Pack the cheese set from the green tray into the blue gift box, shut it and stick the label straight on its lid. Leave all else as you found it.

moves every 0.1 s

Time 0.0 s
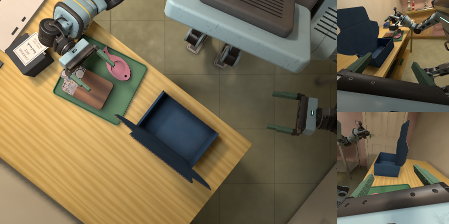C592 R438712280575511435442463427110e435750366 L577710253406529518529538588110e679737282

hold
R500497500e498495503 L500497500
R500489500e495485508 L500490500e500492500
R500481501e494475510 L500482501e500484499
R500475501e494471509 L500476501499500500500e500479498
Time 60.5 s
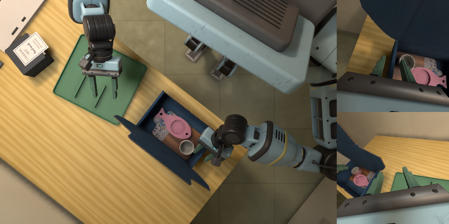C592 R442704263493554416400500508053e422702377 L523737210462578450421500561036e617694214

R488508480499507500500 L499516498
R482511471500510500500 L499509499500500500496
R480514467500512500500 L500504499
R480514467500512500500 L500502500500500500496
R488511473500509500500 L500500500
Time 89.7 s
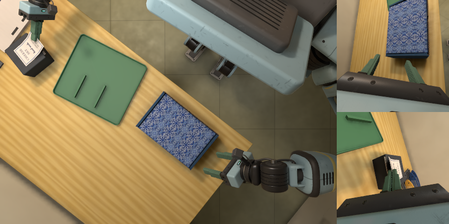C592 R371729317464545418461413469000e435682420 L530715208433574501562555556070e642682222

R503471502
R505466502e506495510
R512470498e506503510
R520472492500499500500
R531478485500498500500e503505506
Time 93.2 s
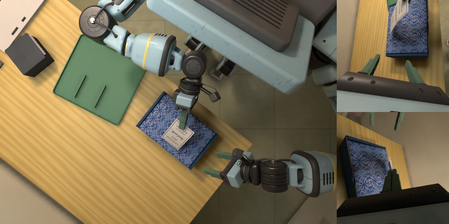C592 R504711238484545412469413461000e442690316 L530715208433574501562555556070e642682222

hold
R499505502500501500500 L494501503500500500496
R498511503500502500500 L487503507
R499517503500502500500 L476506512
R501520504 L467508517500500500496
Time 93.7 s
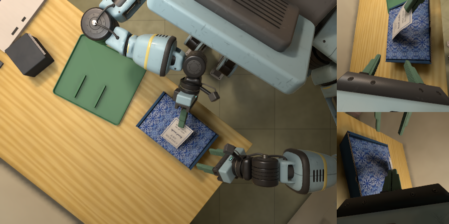C592 R504716239482545413468413462000e443693316 L522717212433575501562555556062e637682219

R504521506 L461510520
R505519507 L459510521500500500496
R505517505e502501498 L459510522e459499490
R503515504e502488496 L460510522500500501496
R502511502e500484496 L464511518
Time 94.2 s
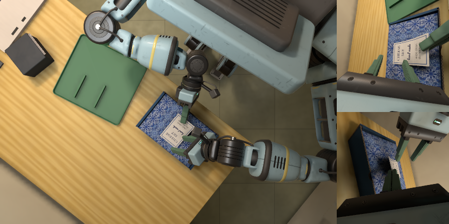C592 R506726242482545413468413462000e444695315 L500723223433574501562555556054e615682213

R501508501e501488497 L471515515500500500496
Re501494498 L482518509
L493520504500500500496
L499518500
L500519500500500500496
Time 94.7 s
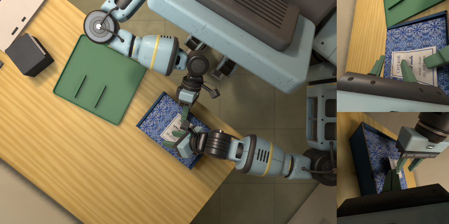C592 R506727242481545413468413462000e444692314 L494729227432574502562555556040e606685212

L500520500
R501500501500500499514 L499520499500499499496
hold
R501498501 L497518498500500498496
R499497499 L497518498
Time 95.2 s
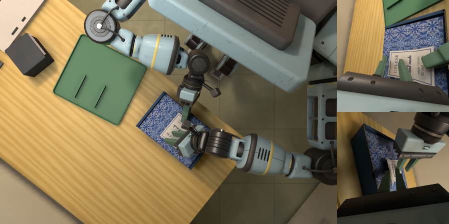C592 R507726243481545413468413462014e444692314 L494730227433574502562555556031e607686212

R498497499 L496517496499500499496
R502497503
R506497508 L495514496499499500496
R508498513 L497509498
R505497516500500500540 L499503501499500500496
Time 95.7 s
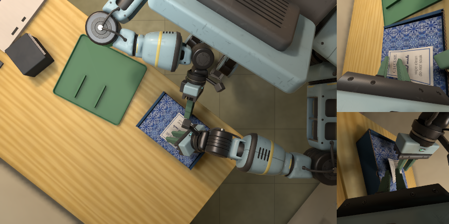C592 R510724248482545413468413462014e445692313 L495730228433574502562554557019e607686212

R492493513500500500540 L506502509
R478489508500500500540e481487519 L512502517499500501496
R468487504500500500528 L513507517500500500500
R464486502 L507510509500500500496
R463487501 L503513504
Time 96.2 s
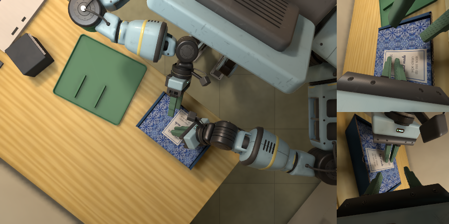C592 R495718251481545413468413462060e435687324 L498731233431573500561557556010e610687212

R466488500 L502512503501500498497
R475491500 L504507504
R484495500 L504500505501500498497
R493498500 L511498514e505494500
L517497521
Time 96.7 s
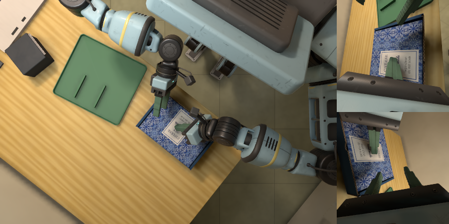C592 R486715251482545413467413462060e428684335 L502731237433574500561555556000e611687212

L514502516
L507508508
L502510502
L501509501
L501509501
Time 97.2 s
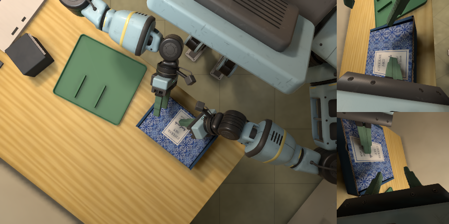C592 R486714251482545413467413462060e429684335 L505732241432573500561557556000e614688213

hold
hold
L501509501
hold
R500501499
hold
R499501499
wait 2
L501503501
L502496501
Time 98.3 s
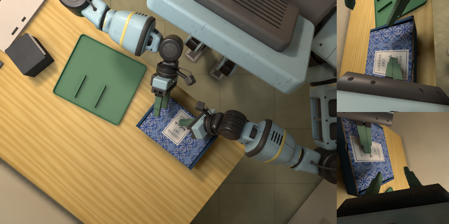C592 R486715251482545413467413462060e429684335 L505732241432573500561557556000e614688213

L504485499
L509474494501500499540
L519473486500500500540
L529479478500501500540e540488508
Re501496499 L538483473500501500540e547492514
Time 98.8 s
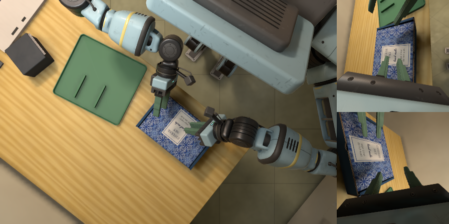C592 R486715251482545413467413462060e429684335 L513721235433574501562555556029e624682215

L542485470500500500531e550495518
L543487469e547499520
L542489468e542501521
L541488470501500499500e539502522
L538486471
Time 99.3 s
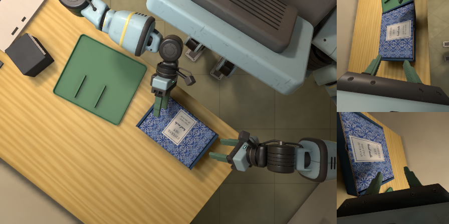C592 R486714251482545413467413462060e429683335 L536713218433574501562555556060e649681226

L529493479
L518496487
L508497493
hold
hold
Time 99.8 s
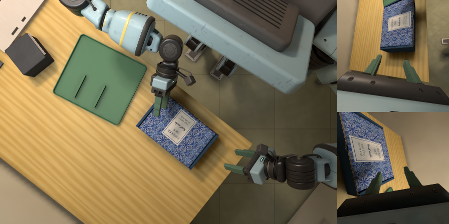C592 R486715251482545413467413462060e429683335 L545711211433574501562555556060e656682231

hold
R497497503 L494503503500500500496
R492494507 L486505507
R483490513 L475509513500500500496
R477487518 L465512518500500500496
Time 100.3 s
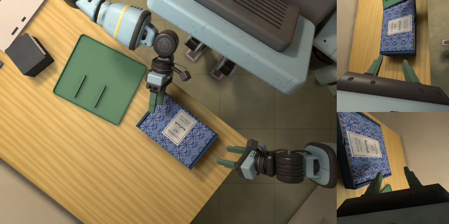C592 R481711255481545413467413462060e426682341 L537714215433574501562555556052e651682227

R473484521 L458514520500500500496
R471482523e488487547 L456515521500500500496e459499479
R472482522 L458516521500500500496e458498481
R475484519 L460516520499500501496e459502484
R481488513 L465517519499500501496e461504488
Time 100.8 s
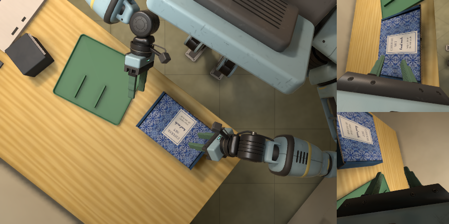C592 R466702266482545413467413462060e421676365 L514723227433574501562555556042e630682216

R488493508501500500500 L472520516500500500496
R495497503 L481520512500500500496
R498500500 L488521509500500500496
L494516505500500500496
R500500500 L496515503501500500496
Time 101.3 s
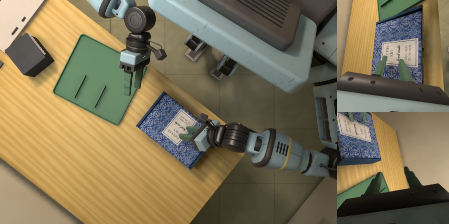C592 R465701268482545413468414462060e421675370 L507730232433574500562556556032e619686214

R498501500500500500500 L496516502501500500496
L495516502501500500496
L495516501501500500496
L494515501501500500496
L493514500501500500496
